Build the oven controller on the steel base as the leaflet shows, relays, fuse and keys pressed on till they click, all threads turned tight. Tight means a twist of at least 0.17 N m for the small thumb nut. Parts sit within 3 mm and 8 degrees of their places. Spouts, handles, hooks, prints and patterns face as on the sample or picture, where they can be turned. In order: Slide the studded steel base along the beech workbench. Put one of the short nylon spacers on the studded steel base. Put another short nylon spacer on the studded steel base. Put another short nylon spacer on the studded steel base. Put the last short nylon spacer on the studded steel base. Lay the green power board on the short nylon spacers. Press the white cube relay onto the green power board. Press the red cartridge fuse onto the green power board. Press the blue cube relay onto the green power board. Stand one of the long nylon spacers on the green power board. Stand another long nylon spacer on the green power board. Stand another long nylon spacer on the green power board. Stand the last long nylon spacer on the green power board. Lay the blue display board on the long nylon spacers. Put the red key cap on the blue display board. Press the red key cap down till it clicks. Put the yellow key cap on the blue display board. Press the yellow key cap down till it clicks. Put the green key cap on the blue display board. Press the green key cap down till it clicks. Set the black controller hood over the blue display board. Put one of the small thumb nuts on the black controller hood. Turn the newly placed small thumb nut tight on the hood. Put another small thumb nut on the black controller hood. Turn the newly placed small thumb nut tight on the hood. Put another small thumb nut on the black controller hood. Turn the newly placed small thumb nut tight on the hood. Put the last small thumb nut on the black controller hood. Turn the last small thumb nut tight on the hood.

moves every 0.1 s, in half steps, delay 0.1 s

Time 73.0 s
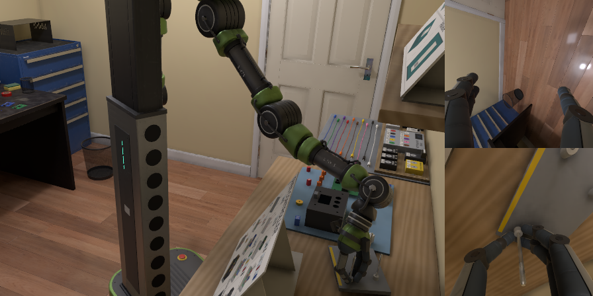C524 R592682461510599493586495550009t500484646i512513647m488508645e545600535 L394698778518574565475567431126t500575645i512426647m488426647e428630679

Rt500499500i500503500m500507502
hold
Rm500503501
R498498501m500502500
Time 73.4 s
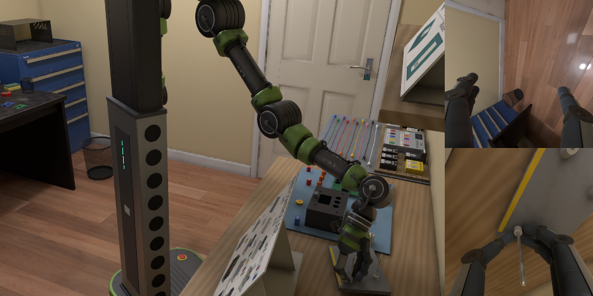C524 R592682461510599493586495550016t500483646i512516647m488516647e545601535 L394698778518574565475567431126t500575645i512426647m488426647e428630679

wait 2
R498484501
R498466501
R498434501
R498408501
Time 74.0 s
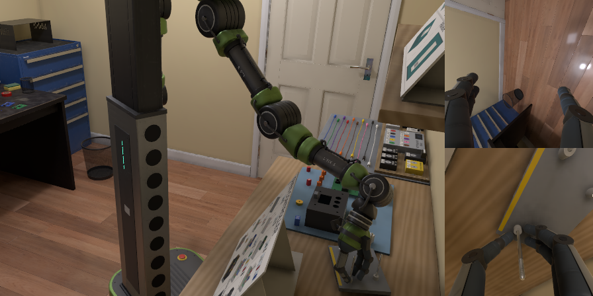C524 R592679461510599493586495550016t500483646i512516647m488516646e544602536 L394697778518574565475567431126t500575645i512426647m488426647e428630679

R498392504
R499388508t500496500i500504500m500504500
R502400520500498500500t500490500i500510500m500510500
R506418534500496500500m500510500
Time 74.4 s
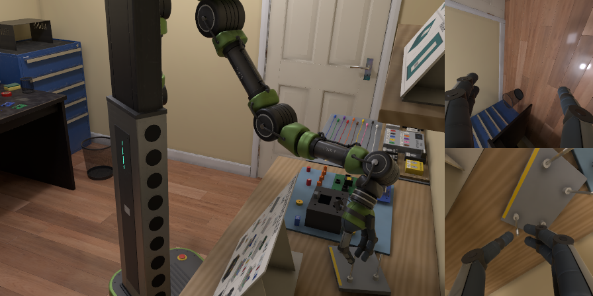C524 R592661462510599493586495550020t500481646i512518647m488518646e543605538 L394698778518574565475567431126t500575645i512426647m488426647e428630679

R512440556498492501500
R518460575497490500500
R522484598497486500500
R527500612497484500500
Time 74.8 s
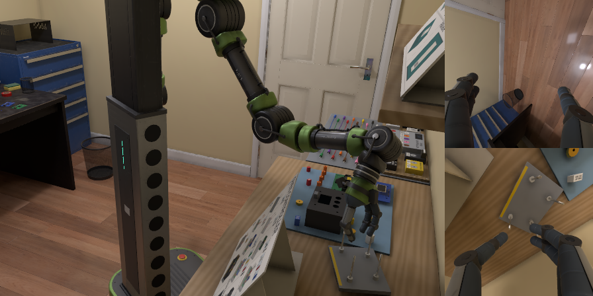C524 R595651472511599492584495554036t500473646i512526647m488526647e541610546 L394697778518574565475567431126t500575645i512426647m488426647e428630679

R527512622497482500500
R529516627496482498500
R529520627496482498500
R529520627497482497500
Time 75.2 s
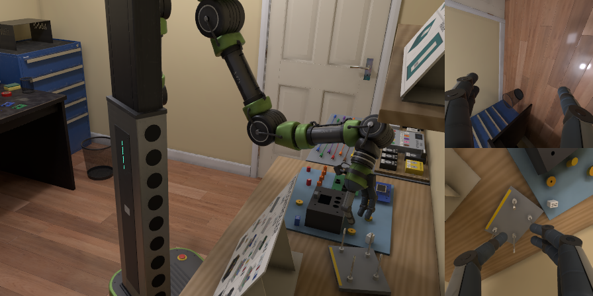C524 R600653493512599491578496563037t500473646i512526647m488527647e538618559 L394698778518574565475567431126t500575645i512426647m488426647e428630679

R530520625497482497500
R529518627497482497500
R530520628497482497500
R528520629499480498500
